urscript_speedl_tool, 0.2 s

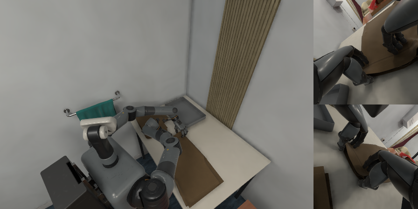R 19 1014 733, 11 99 -5, 90 -12 -42, 39, tips 16 16 124, 26 72 125, 6 71 125, -15 72 121. L 123 1014 795, 6 99 -8, -69 11 71, 42, tips 16 -13 124, 26 -72 125, 6 -72 124, -15 -71 121. Base. Camera 1034, -5 64 76, 100 8 0

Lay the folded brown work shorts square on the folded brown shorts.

speedl(in_tool([0.000, 0.017, 0.005, -0.10, 0.00, 0.00]), a=5) # right
rq_move(177) # right
set_thumb([0.000, 0.010, 0.000]) # right
set_index([-0.001, -0.015, 0.000]) # right
set_middle([0.000, -0.015, 0.000]) # right
set_ring([0.001, -0.015, 0.000]) # right
speedl(in_tool([-0.001, -0.014, 0.000, 0.09, -0.02, 0.00]), a=5) # left
rq_move(170) # left
set_thumb([-0.001, -0.008, 0.000]) # left
set_index([-0.002, 0.016, 0.000]) # left
set_middle([0.000, 0.016, 0.000]) # left
set_ring([0.001, 0.010, 0.000]) # left
set_base([0.000, 0.000, 0.00])
